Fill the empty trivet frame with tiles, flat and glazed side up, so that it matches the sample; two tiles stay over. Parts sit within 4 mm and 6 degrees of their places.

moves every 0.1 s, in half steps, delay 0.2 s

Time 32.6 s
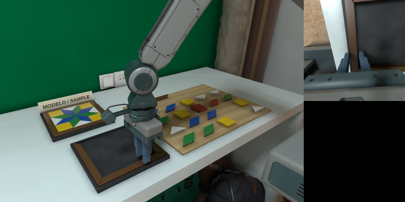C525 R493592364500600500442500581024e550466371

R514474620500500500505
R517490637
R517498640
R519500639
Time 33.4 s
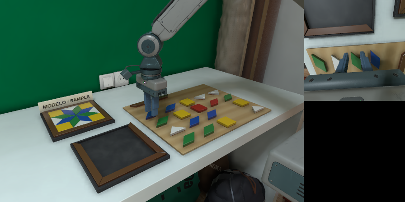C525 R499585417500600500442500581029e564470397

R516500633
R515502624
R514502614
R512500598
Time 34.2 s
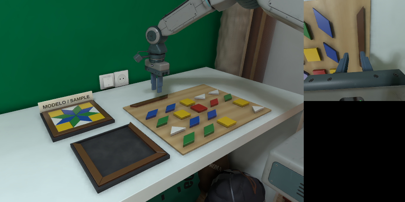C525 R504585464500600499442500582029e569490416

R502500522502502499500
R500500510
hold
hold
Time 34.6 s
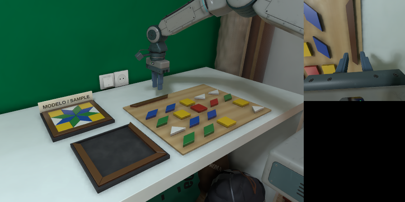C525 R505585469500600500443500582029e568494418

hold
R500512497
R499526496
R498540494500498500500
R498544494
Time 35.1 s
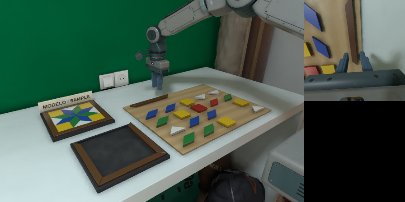C525 R505587469500600500443500582029e568495418

R501540494
R502532499500500500497
R500522500
R500512500500500500497
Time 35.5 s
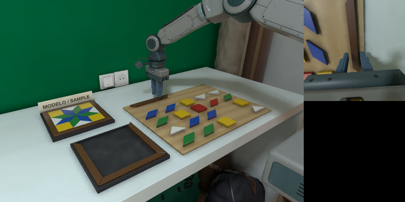C525 R505595468500600500442500582029e567499419

hold
R501502502500500500497
R501500502
R500500500501500502497
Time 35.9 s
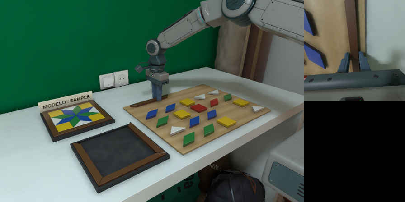C525 R505598468500600500442500582020e566500419

hold
R500500500500500500497
hold
hold
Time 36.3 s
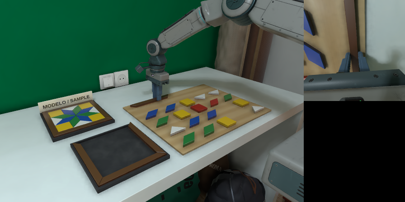C525 R505598468500600501442500582019e567500419

R500488500
R498476494
R486466476
R471464451
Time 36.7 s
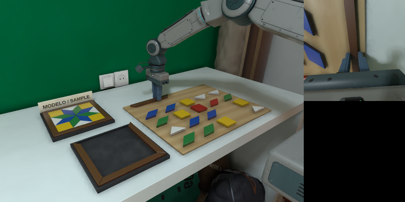C525 R505597468500600500442500582019e567500419

R457474427
R447486412
R445494406
R444498404
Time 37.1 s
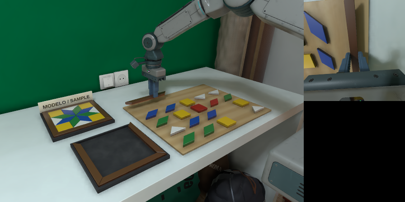C525 R498590456500600500442500582019e563491412

R445498406
R444500404
R445500406
R444498407
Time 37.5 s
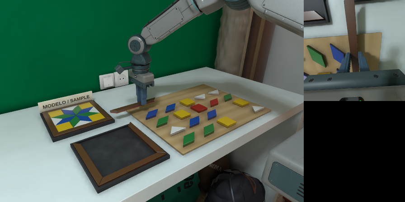C525 R486590435500600500442500582019e555488403

R447498412
R451500416
R458502428
R464504439
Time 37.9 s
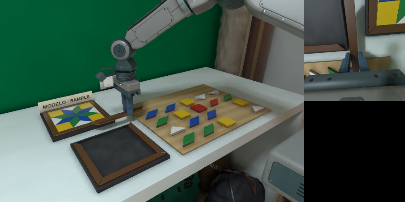C525 R474590416500600500442500582019e547488393

R471506451
R478508463
R487508477
R493508488
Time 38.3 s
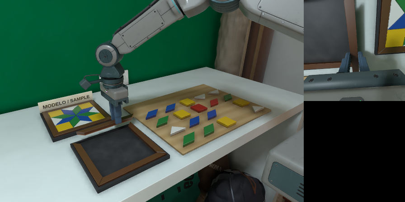C525 R468591404501600500442500582019e543490388

hold
hold
hold
R502500499
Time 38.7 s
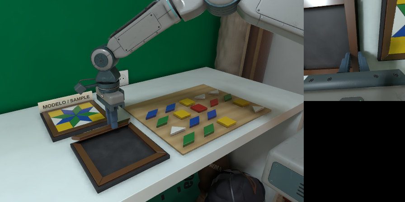C525 R466593401501600500442500582019e541492387

R502504499
R500508500
R500510500
R500510500
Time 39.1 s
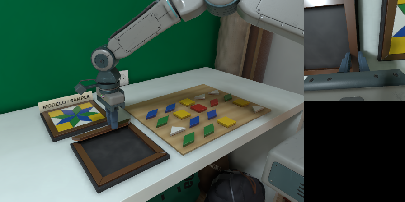C525 R466594401500600500442500582019e541492387

R500510500
R500510500
R500508500
R500508500
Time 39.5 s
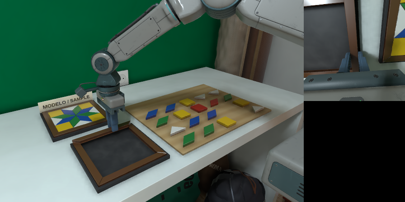C525 R466596401501600500442500582019e541493387

R500508500
hold
hold
R500500500
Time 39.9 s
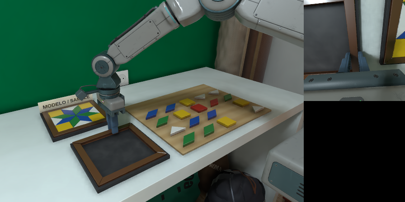C525 R466598401500600500442500582019e540494387

hold
hold
R502500499500500500505
hold
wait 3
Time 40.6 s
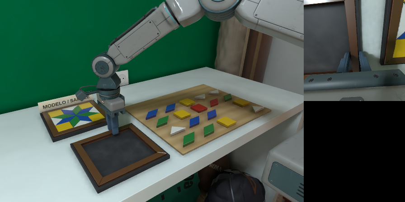C525 R466598401500600500442500582024e540494387

hold
R500488500
R504472502
R517454509
R539444520e539444520
R573454537
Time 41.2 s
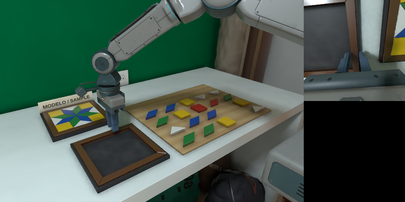C525 R467592401500600500442500582024e542490387

R601472550500500500535
R616488556
R618496554
R616500553499502498500
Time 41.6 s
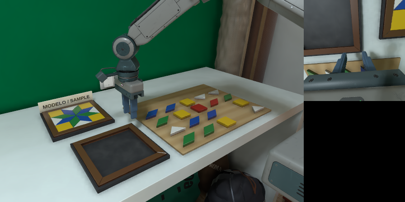C525 R487586411500600501442499582059e556475394

R614500553
R604500550
R595500545
R580502539500502500500
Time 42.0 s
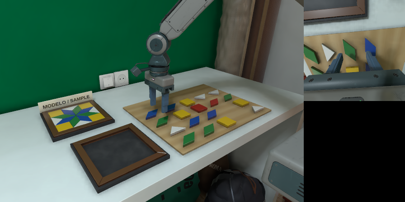C525 R510586422500600500443500582059e570467400

R566506532
R553510524
R541512519
R526512513
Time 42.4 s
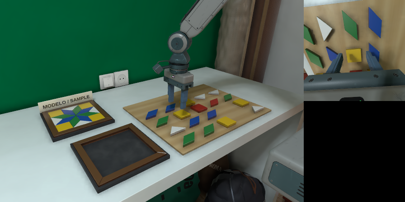C525 R525587430500600500443500582059e579463403

R512510506
R504506502
hold
R500500500
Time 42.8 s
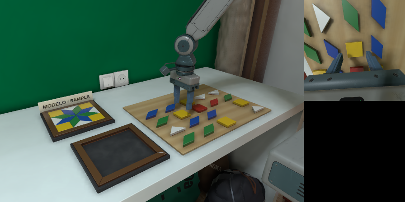C525 R529589431500600500443500582059e580464405

hold
R500502500
R500510500
R500518500500498500500
R499526498
R497532500500498500500
